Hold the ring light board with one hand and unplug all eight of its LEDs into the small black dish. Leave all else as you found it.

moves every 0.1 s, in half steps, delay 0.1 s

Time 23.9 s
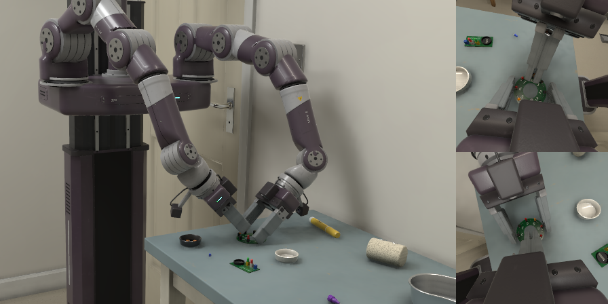C513 R513619588564574520531500405004e445522604 L515624589438571467453501588069e528525637

R471486494
R450492486
R431496479
R413498473
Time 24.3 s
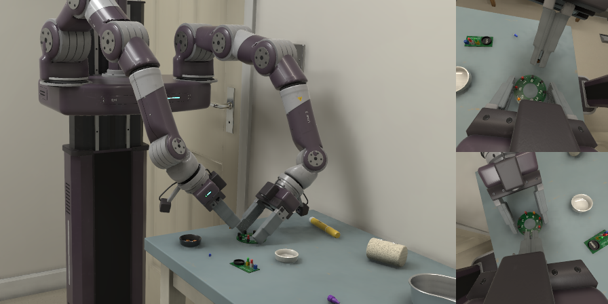C513 R505617585564574520531500405004e441518603 L515624589438571467453501588069e528525637

R407500472
R417502475
R437504481
R464504490
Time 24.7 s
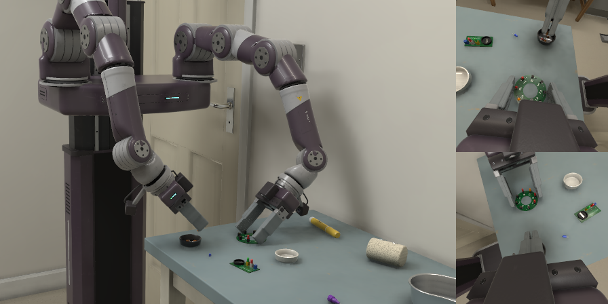C513 R488617580565574521531500405004e431516598 L515624589438571467453501588069e528525637

hold
hold
hold
R498510511
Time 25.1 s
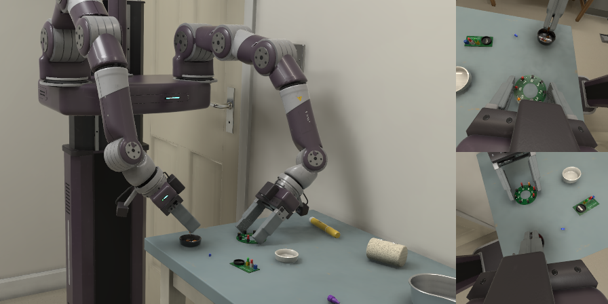C513 R485618579564574521531500405004e428516597 L515624589438571467453501588069e528525637

R499518518
R498516515
R499506506500500500510
R499500502500500500507
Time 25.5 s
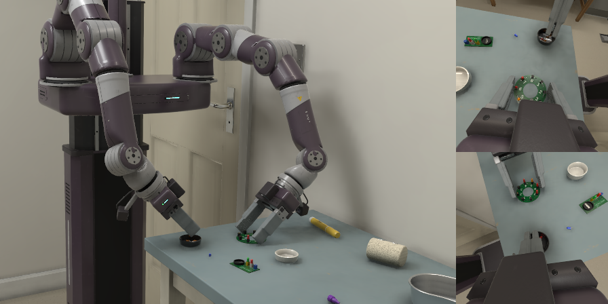C513 R485621581564574521531500405004e429518598 L515624589438571467453501588069e528525637

R500498500
hold
hold
R499490502
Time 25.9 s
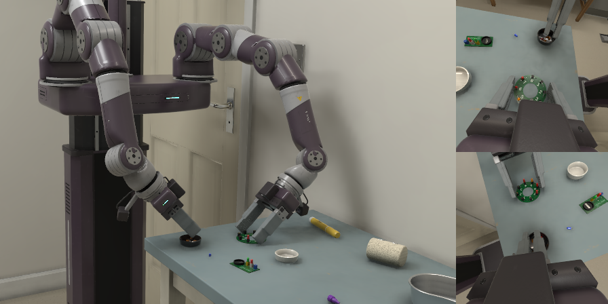C513 R485621581564574521531500405011e429518598 L515624589438571467453501588069e528525637

R501482503
R518486509
R537496516
R560498520
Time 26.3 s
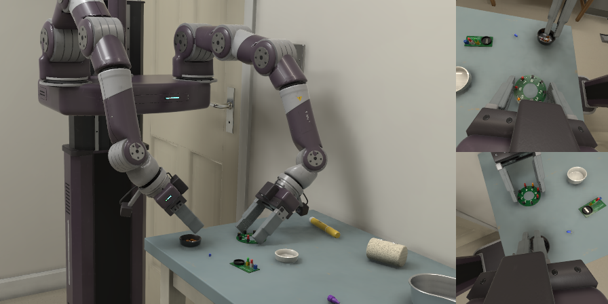C513 R486619582564574521531500405011e430516599 L515624589438571467453501588069e528525637

R575498527
R581498528
R583498529
R581498528
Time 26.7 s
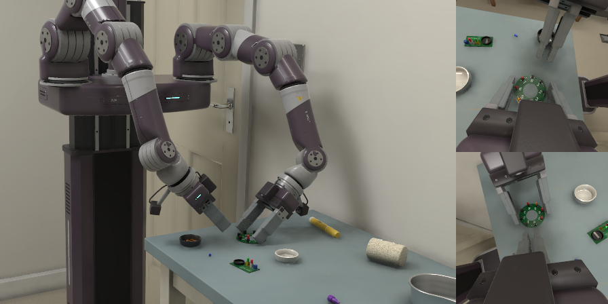C513 R504619587564574521531500405011e438518603 L515624589438571467453501588069e528525637

R581498528e551512517
R573498526e546510514
R561498523e535516516 Le499504502
R543500517
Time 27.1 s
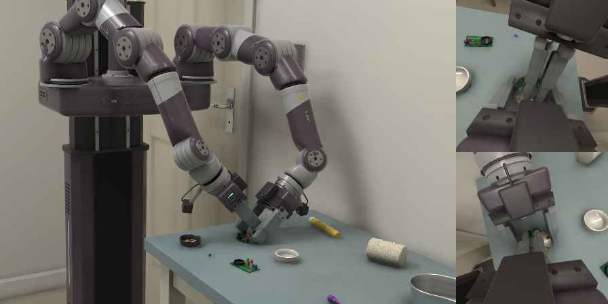C513 R521619593564574521531500405011e449521607 L515624589438571467453501588069e528525637

R529502510
R513508506
R502512501
R498510499
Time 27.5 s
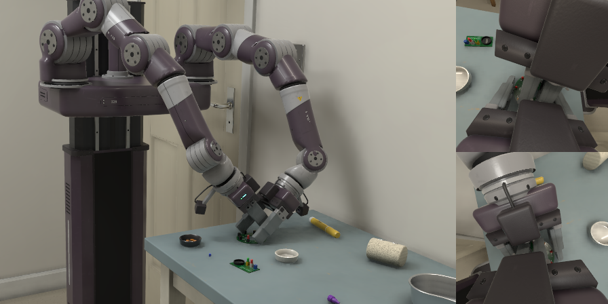C513 R526620595564574521531500405011e452525609 L515624589438571467453501588069e528525637

R497506501
R497502501
hold
hold
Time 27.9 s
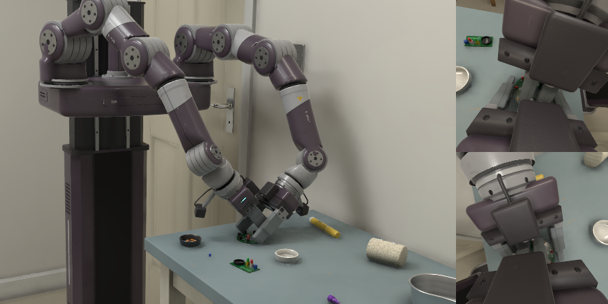C513 R526622595564574521531500405011e452526609 L515624589438571467453501588069e528525637

R497498501500500500489
hold
hold
hold
hold
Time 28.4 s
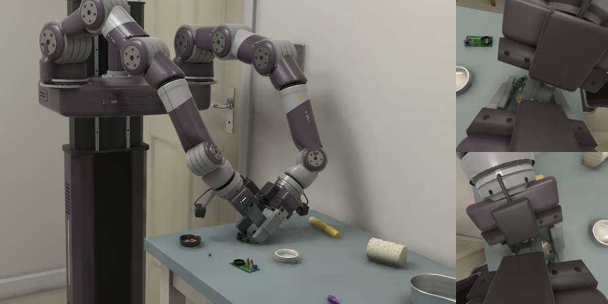C513 R526622595564574521531500405004e452526609 L515624589438571467453501588069e528526637

R497494501
R497488501
R498480499
R497474501
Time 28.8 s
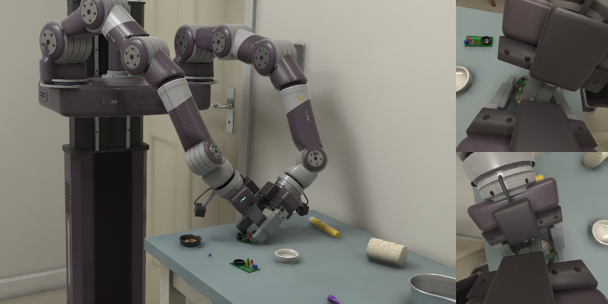C513 R526621595564574521531500405004e452526609 L515624589438571467453501588069e528525637

R488478497
R476486493
R460492485
R441496481
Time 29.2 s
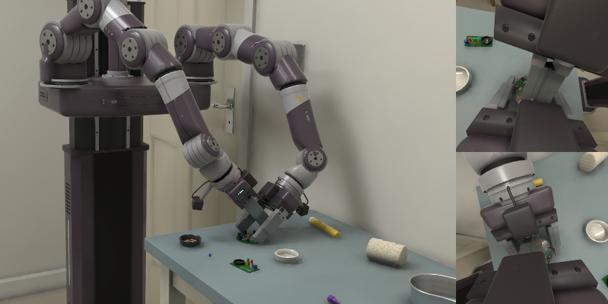C513 R524617594564574521531500405004e451521608 L515624589438571467453501588069e528526637

R428498473
R420500470
R415500470 L496498502
R414498469 L496496502500500500510
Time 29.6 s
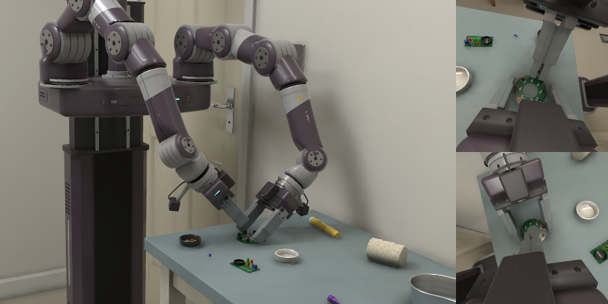C513 R510617588564574521531500405004e443518604 L515624589438571467453501589069e528526637

R415500470 L497496501
R417500471 L498492499
R431502475 L499476502
R448506482 L499458502
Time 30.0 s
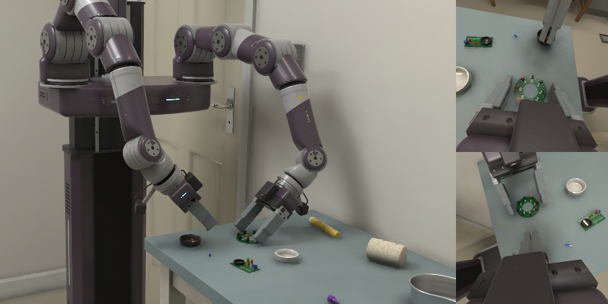C513 R492617581564574521531500405004e432516599 L515624589438571467453501589079e528525637

R470504491 L499468502
hold
L499496502500500500500
hold
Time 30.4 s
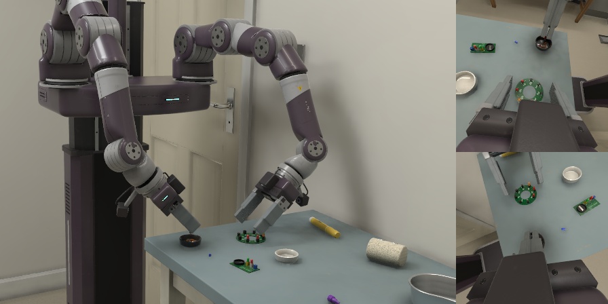C513 R485618579564574521531500405004e428516597 L515618589438571467453501588079e528519637

R499498502498500499500
hold
hold
R500508493 L492498514
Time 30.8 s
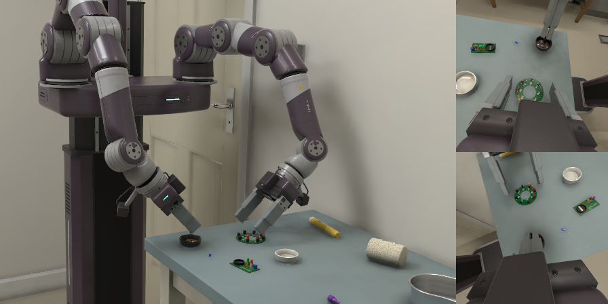C513 R485618579564574521531500405004e428516597 L515618589438571467453501588079e528519637

R500514488 L484498526500500500460
R501512491 L484500530500500500460
R499504497500500500510 L484500530500500500460
R499500502500500500507 L489498519500500500473
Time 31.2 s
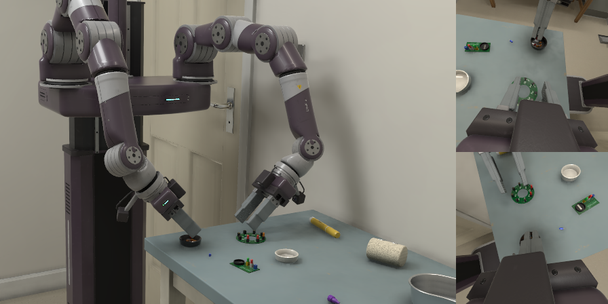C513 R485620577564574521531500405004e429519596 L513618594438571467453501588039e529517638

L495498509
hold
R500496500 L499500502
R499492502 L499510502
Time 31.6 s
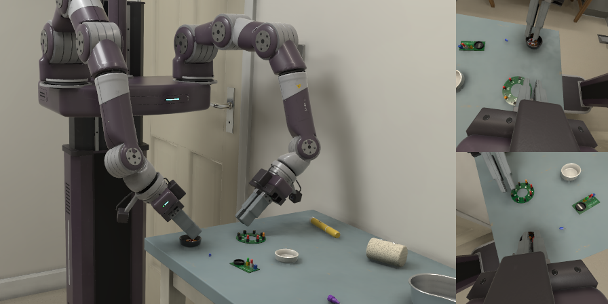C513 R485620577564574521531500405011e429519596 L512618596438571467453501588012e529516638

R501488503 L499520502
R517490506 L497520501
R538496511 L499516502
R559498515 L499512502
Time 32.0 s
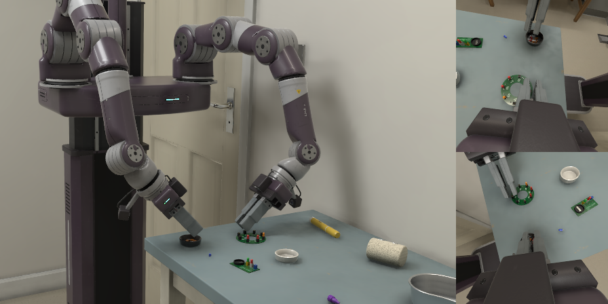C513 R487619577564574521531500405011e429518597 L511622596438571467453501589012e529519638

R573498518 L499508502
R580498523 L499504502
R581496521 L499500502500500500488
R571498517
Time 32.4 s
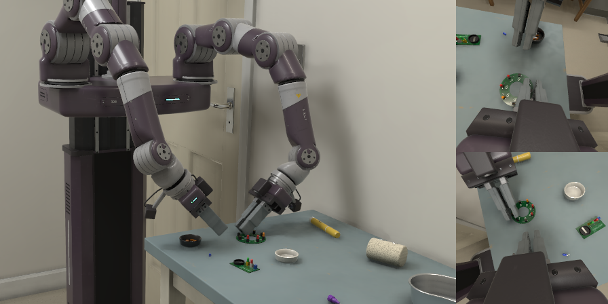C513 R502619581564574521531500405011e438520600 L512624596438571467453501589012e529521638

R561498516e540510508
R545500511 L497504501
R528502508 L497508501
hold
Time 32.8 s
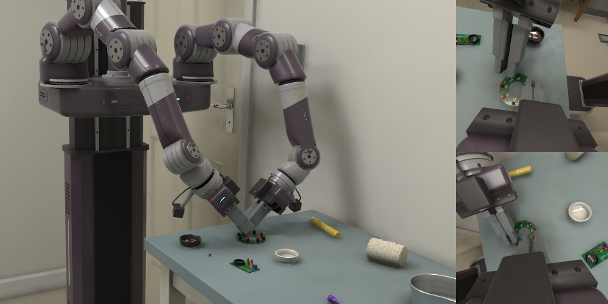C513 R515619584564574521531500405011e446523602 L512624596438571467454501589005e529521638

R502500501
hold
hold
R499506497
R501512498
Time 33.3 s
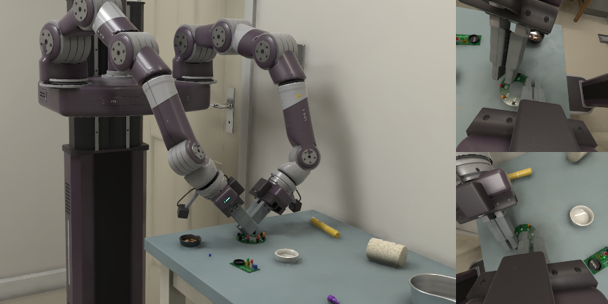C513 R517619585564574521531500405011e447524602 L512624596437571467453501589005e529522638

R501512498
R500508500
R497504501
hold
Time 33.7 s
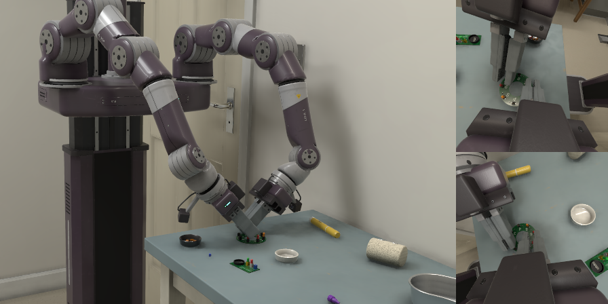C513 R518622584564574521531500405011e447526602 L512624596437571467454501589005e529522638

hold
R500500500499500502489
hold
hold
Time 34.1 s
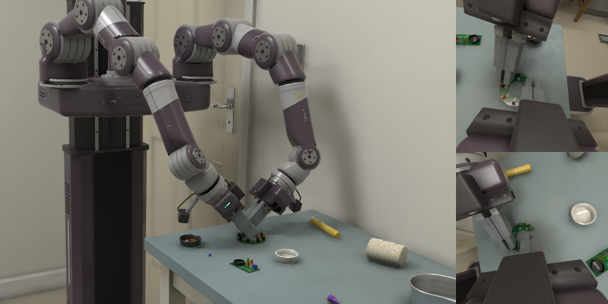C513 R517622584564574521531500405004e447526602 L512624596438570466453501588005e529522638

hold
R497498501
R497494501
R498488499
R500480500
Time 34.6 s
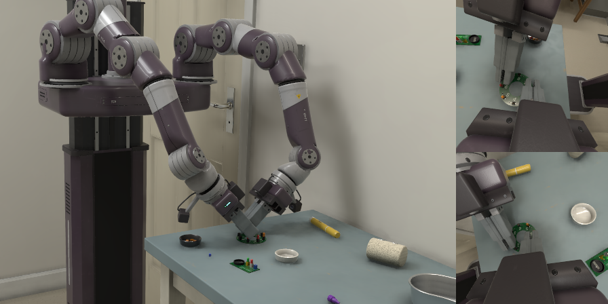C513 R517622584564574520531500405004e447526602 L512624596437570467454501589005e529522638

R497476501
R489478498
R477486495
R457492493
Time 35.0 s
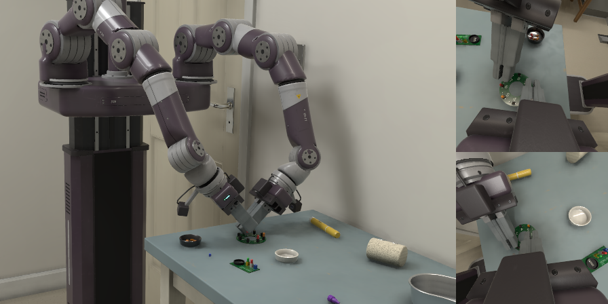C513 R517618584564574520531499405004e447522602 L512624596437570466454501589005e529522638

R442496491
R429498490
R421500487
R417500487
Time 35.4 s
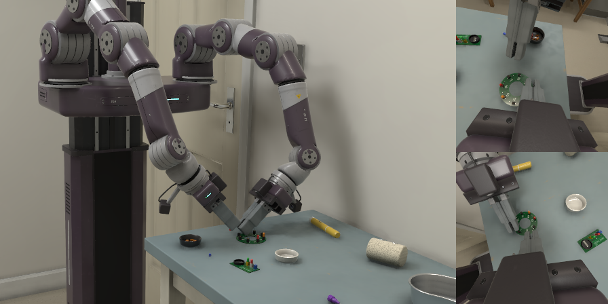C513 R505617582564574520531499405004e440518601 L512624596437570466454501589005e529522638

R418500488
R429504490
R449504492
R472504497
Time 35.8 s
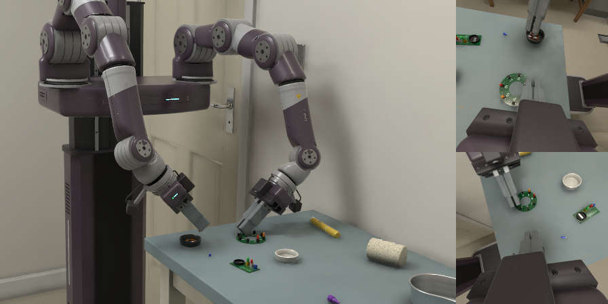C513 R488617579564574520531499405004e431515598 L512624596437570466453501589005e529522638

hold
R499500502500500500500
hold
R501500498
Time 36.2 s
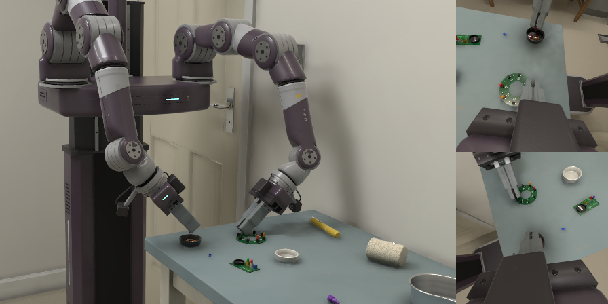C513 R485618579564574521531500405004e429515597 L512624596437570466453501589005e529522638

R508508495
R513514494
R512512496
R505506499500500500510
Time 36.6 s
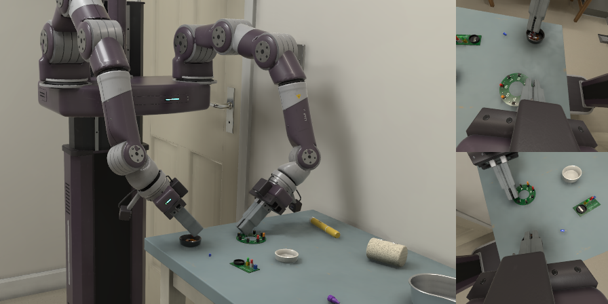C513 R486619578564574521531500405004e430518596 L512624596437570466453501589005e529522638

R500502500500500500507
hold
hold
R499498502
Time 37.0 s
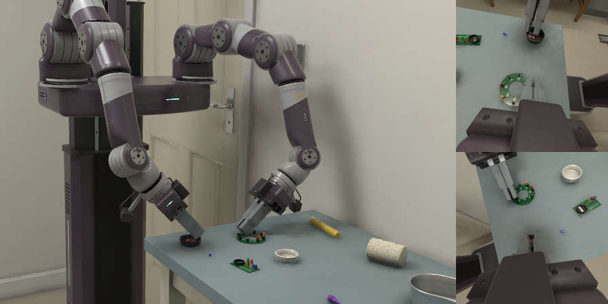C513 R487620578564574521531500405011e430519596 L512624596437570466453501589005e529522638

R499492502
R502488501
R520490505
R543496510
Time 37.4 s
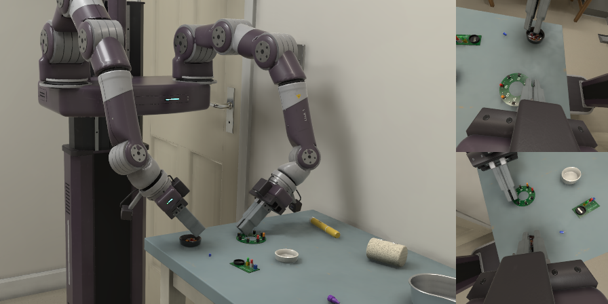C513 R488619578564574521531500405011e430518596 L512624596438570466453501589005e529522638

R569498514
R584498516
R591498520
R591498520
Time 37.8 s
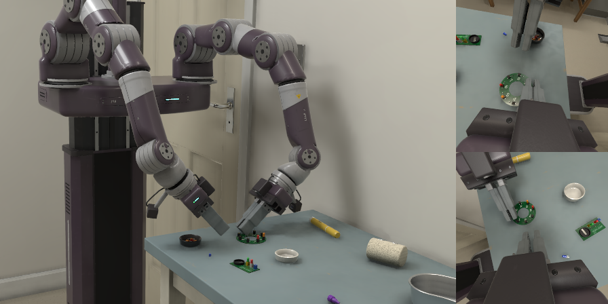C513 R501619580563574521532500405011e438520599 L512624596438570466453501588005e529522638

R583498517
R569498514
R550500509
R534504506
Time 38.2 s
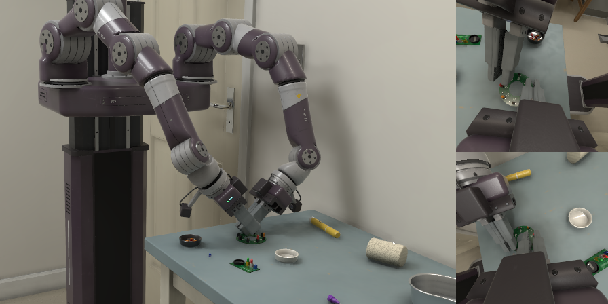C513 R520619584563574521532500405011e447524602 L512624596438570466453501588005e529522638

R517510503
R503514502
R497512501
R498506499
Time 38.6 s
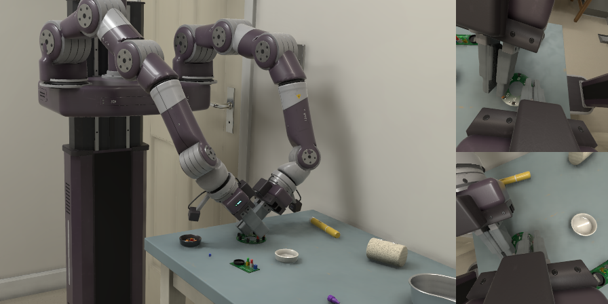C513 R523621585564574521531500405011e450528603 L512624596438570466453501588005e529522638

hold
hold
hold
R499500502500500500489
hold
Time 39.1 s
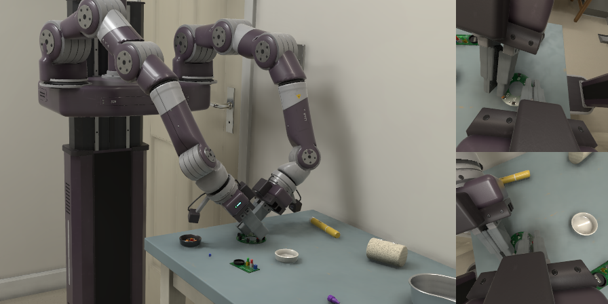C513 R523622585564574521531500405011e450529603 L512624596437570466453501589005e529522638

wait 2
R498498499
R498492499
R498484499
R498476499
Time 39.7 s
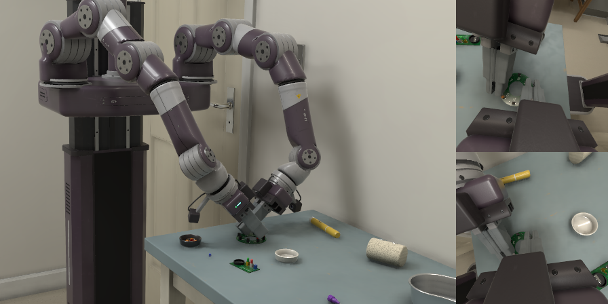C513 R523622585564574521531500405004e450528603 L512624596437570466454501589005e529522638

R494476499
R480482498
R463488496
R442494491
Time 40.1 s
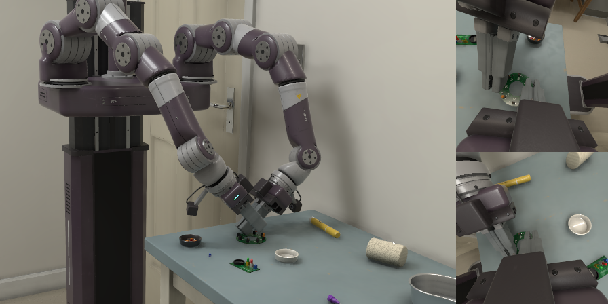C513 R521617584564574521531500405004e448524603 L512624596437570466453501589005e529522638

R425498489
R409500487e455478482
R403500486
R402500485500500500500
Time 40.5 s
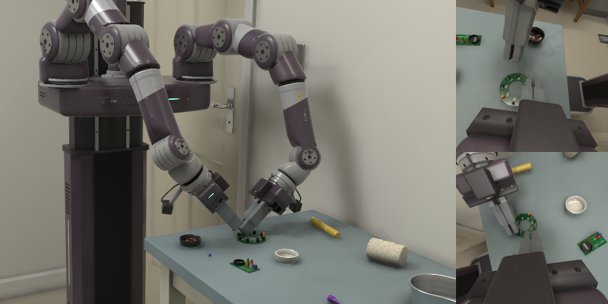C513 R506617582564574521531500405004e440519601 L512624596437570466454501589005e529522638

R411502488
R429504490
R452506494
hold
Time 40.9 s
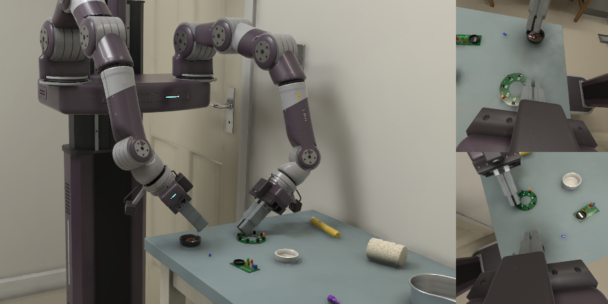C513 R487617579564574520531499405004e430516598 L512624596437570466453501589005e529522638

R495500501
R499500502
hold
hold
R505508510
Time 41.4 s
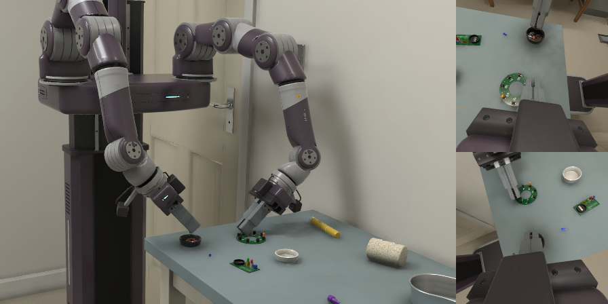C513 R485618579564574521531500405004e428516597 L512624596437570466453501589005e529522638

R510516518
R507514511
R501506503500502500510
R499500502501500498507
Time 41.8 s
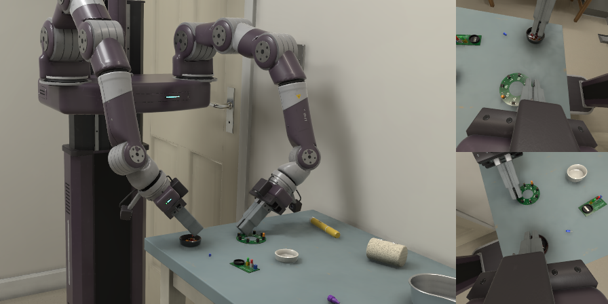C513 R486620581564574521531500405004e430518598 L512624596437570466453501589005e529522638

hold
R500500500500500500500
R500498500
R500492500
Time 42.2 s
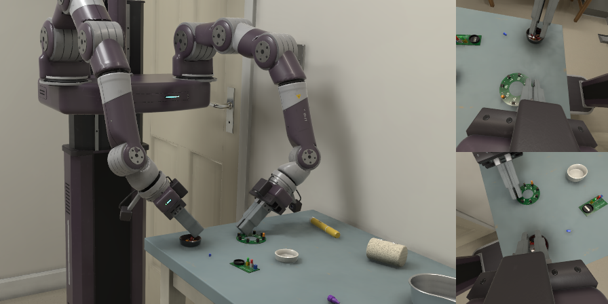C513 R486621581564574521531500405014e429518598 L512624596437570466453501589005e529522638

R503486502
R523490505
R549496508
R575498515
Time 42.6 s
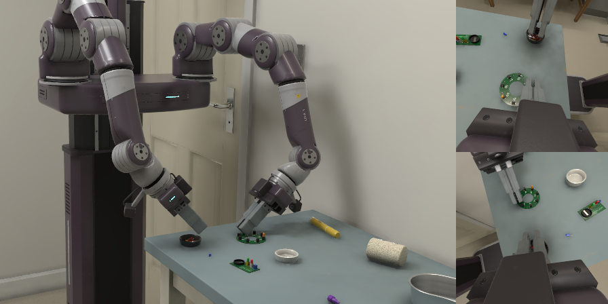C513 R490619581564574521531500405011e431517599 L512624596438571466453501588005e529522638

R594498519
R602498520
R602498520e562518514
R592498518
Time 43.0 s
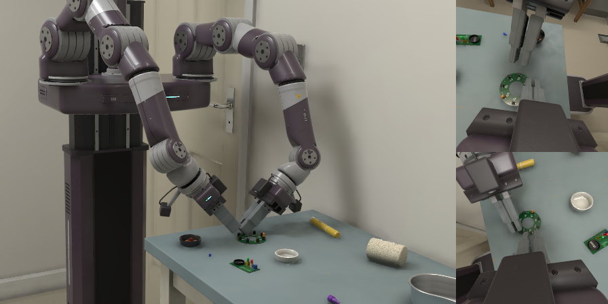C513 R510619585564574521531500405011e441521602 L512624596438570466453501588005e529522638

R578498517
R557500514
R535504512
R516510505
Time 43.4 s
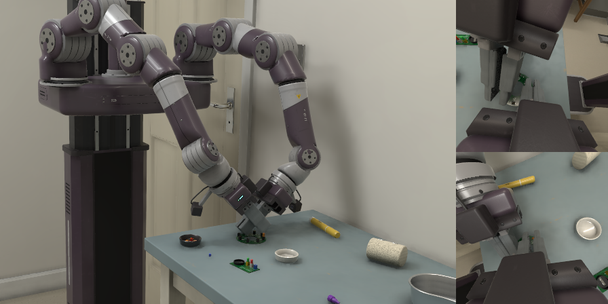C513 R525619589564574521531500405011e451525605 L512624596438570466453501588005e529522638

R503514502
R500510500
R497508501
hold
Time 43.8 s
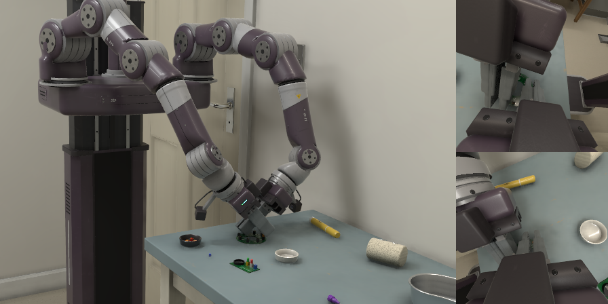C513 R527622589564574521531500405011e452528606 L512624596438570466453501588005e529522638

hold
hold
R500498500500500500489
hold
hold
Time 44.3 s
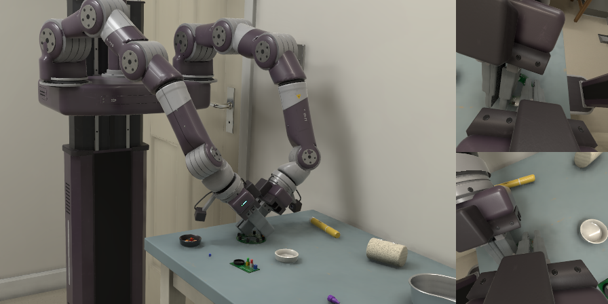C513 R527622589564574521531500405005e452529606 L512624596438570466453501588005e529522638

hold
R498498499
R498492499
R498484499
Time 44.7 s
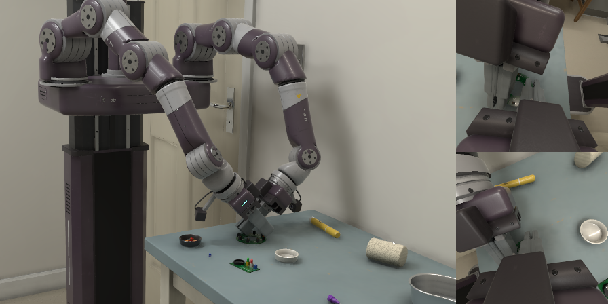C513 R527622589564574521531500405004e452529605 L512624596437570466454501589005e529522638

R498476499
R492476498
R479482496
R460488492
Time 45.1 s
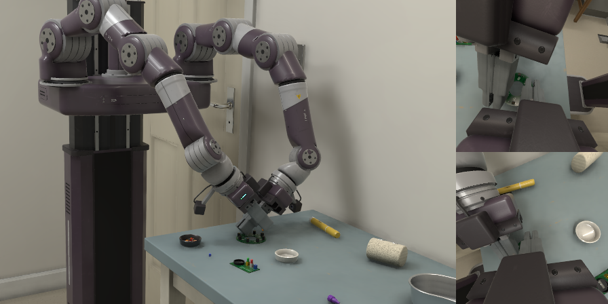C513 R525618588564574521531500405004e452525605 L512624596437570466453501589005e529522638

R438494486
R416498480
R401500478
R392500477
